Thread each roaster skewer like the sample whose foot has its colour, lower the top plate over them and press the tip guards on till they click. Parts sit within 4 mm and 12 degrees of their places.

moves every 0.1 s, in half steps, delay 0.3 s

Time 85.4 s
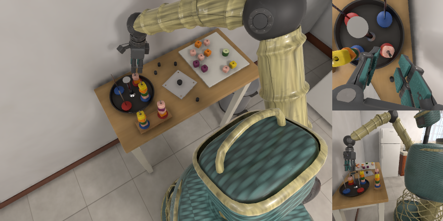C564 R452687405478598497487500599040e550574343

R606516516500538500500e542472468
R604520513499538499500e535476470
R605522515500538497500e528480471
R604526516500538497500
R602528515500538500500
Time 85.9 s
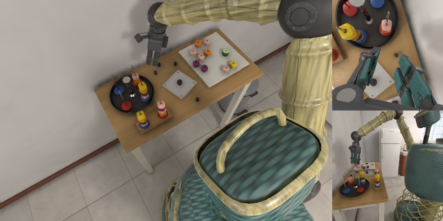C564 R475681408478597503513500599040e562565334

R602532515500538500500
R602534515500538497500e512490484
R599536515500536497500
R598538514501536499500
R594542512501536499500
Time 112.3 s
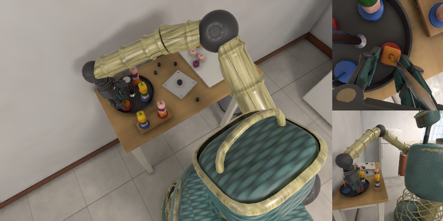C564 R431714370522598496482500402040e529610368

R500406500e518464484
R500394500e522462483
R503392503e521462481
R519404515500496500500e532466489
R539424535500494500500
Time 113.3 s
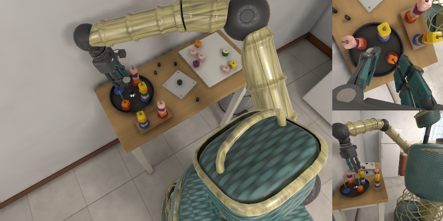C564 R441676379521598498488500401040e544595365

R582508573500486497500e571510527
R581512575501486499500e571512527
R579514573500486500500e570514525
R579516573500486500500e570516523
R581520572501486499500e568518521
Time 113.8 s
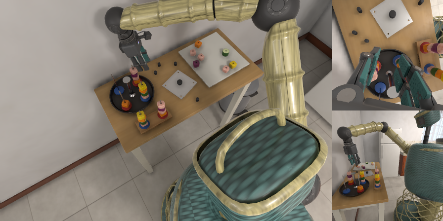C564 R464677399522598500501500400040e565597374

R581522572501486499500e567520520
R581524572500486500500e565522518
R579528571500486500500e561524517
R578532572501486499500e558528517
R575538569501486499500
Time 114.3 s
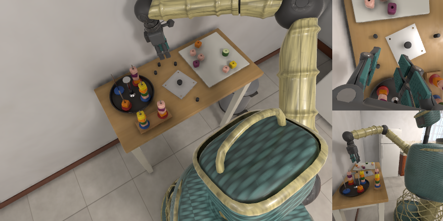C564 R486682419521598503515500401040e585602380

R574544568500486500500
R569550561500486500500e548534516
R562554554501488499500e543538516
R546556541501490499500
R530552529500492500500
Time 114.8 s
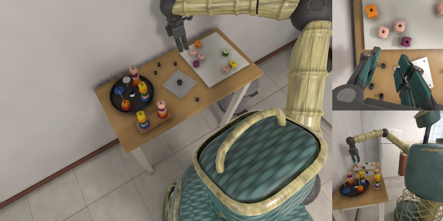C564 R508693439521598506528500404040e601610385

R514542514500494500500
R506530506
R500514500503498500500
hold
R499498499500500500500
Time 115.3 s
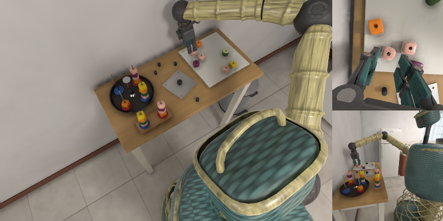C564 R517707447521598507536499407040e608618388

hold
R500502500
R499508499500504500500
R499518499500510500500e497514509
R497530500500508500500
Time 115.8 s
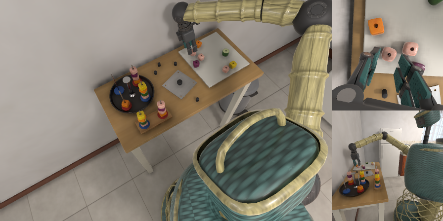C564 R517708447521598508536500407040e608618388

R499538501500504500500
R499532499
R499522499
hold
hold
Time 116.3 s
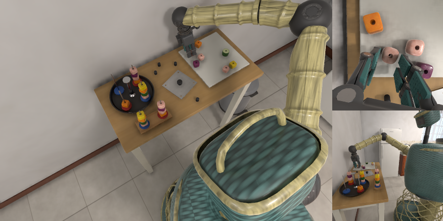C564 R517715447521598506531500405040e607621390

R500500500500502500488
hold
R500500500500500500500
hold
hold
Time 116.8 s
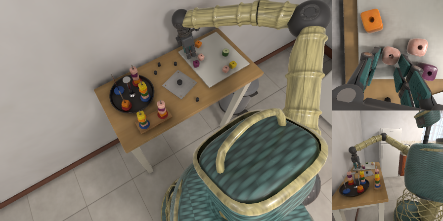C564 R517717447521598506530500405032e607622391

hold
R499482499
R497460497e505486491
R486434486e501474487
R473420474e490462482
R451426456e476460482
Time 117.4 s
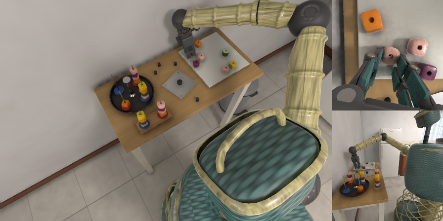C564 R517716447521598506530500405030e607622391

R437442439e463464484
R428454434e456468485
R426460432e452470487
R424464429e449472487
R422468428e445474486
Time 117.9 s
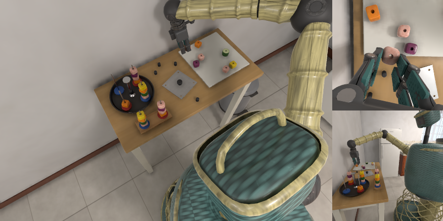C564 R507698438521598507531500405030e602613386

R422472428e443476484
R425472428e442478483
R425474428e440480481
R422476428e437482481
R421478427e436484480
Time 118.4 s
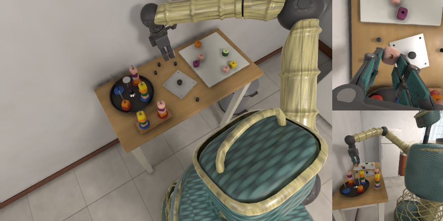C564 R486688419521598507530500405030e587605382

R421478427e434486479
R422480428e433488477
R422482428e432488476
R422484425e430490472
R422484425e429492470
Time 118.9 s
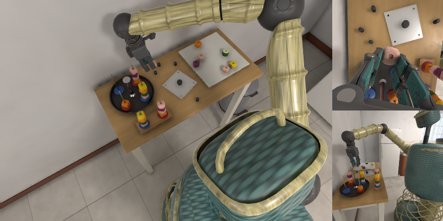C564 R465682399521598507530500405030e569600377

R425488428e431496470
R429490435e434498470
R439494445e444502474
R451498453e454502478
R467504468e469504486
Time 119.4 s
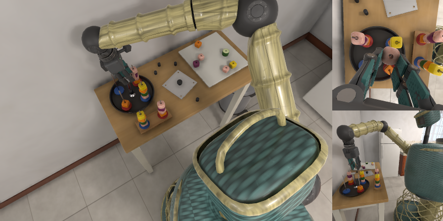C564 R443677379521598506530500405030e549597369

R480506481e480504492
R490504490e491502497
R497502497
hold
hold
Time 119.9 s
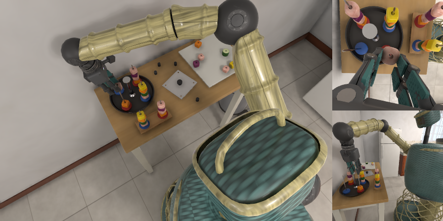C564 R431677368521598506530500405030e538598364

R501508499
R500518497
R500526497
R500534500
R500558500e492522514
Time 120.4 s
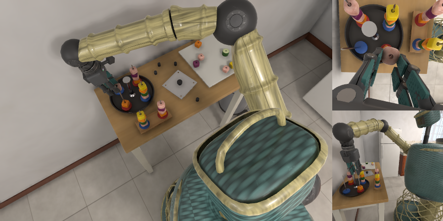C564 R431678367521598506530500405030e537598364

R500580500e488532519
R500588500e485534519
R500582500e485532516
R500562500501500501500e489524512
R500542500501500501510e493516507
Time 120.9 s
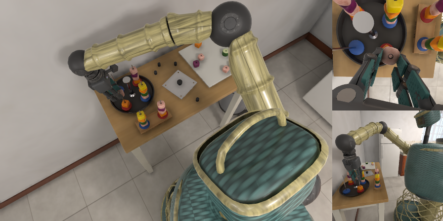C564 R431692367521598506530499405030e535603367

R500520500
hold
hold
hold
hold
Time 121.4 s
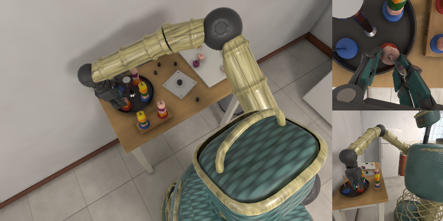C564 R431707367521598507530500405040e532609369

R500480500
R500456500
R501426499e514474488
R501406499e520468485
R503396503e521462481
R510398507e524462484
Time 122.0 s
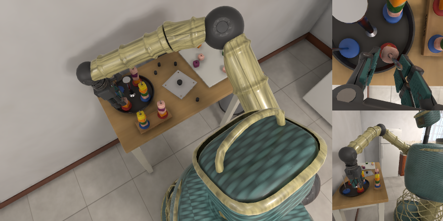C564 R431703367520598507530500405040e533607368

R539426526e548470502
R572462549499500499497e573480520
R592486563e587488528
R593496562e590494528
R590502559e587498528
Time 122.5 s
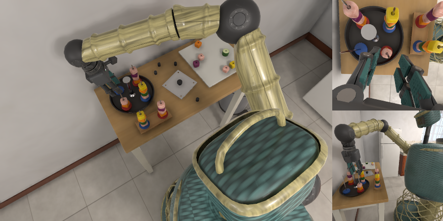C564 R434678369520598507530501405040e541597365

R589506560e584500525
R590510562e584504522
R589514560500498500500e582508521
R589516560e581510520
R589518560e580512518
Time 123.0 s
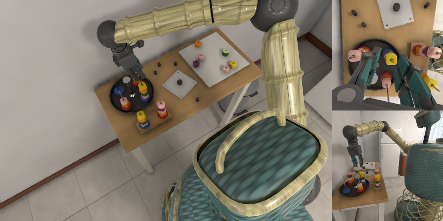C564 R460676386520598506531500405037e566595373

R589522560e577516515
R587526559e575518514
R587530559e572520511
R586532558e571522510
R585538556e567526511
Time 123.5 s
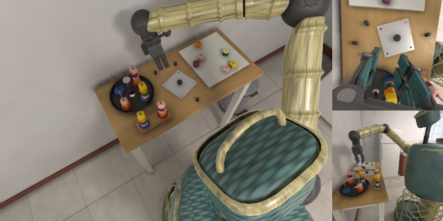C564 R485681403520598507531500405037e589599378

R580542555501498499500e562528510
R576550551e555532512
R566556544e547534512
R549556533e533530512
R532554522
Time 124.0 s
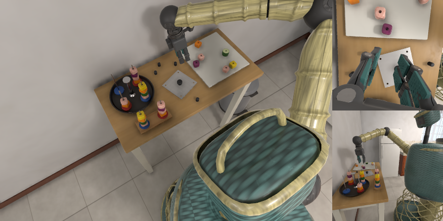C564 R508691419520598507532500405037e609606381

R517542511
R504528504
R500514500
hold
hold
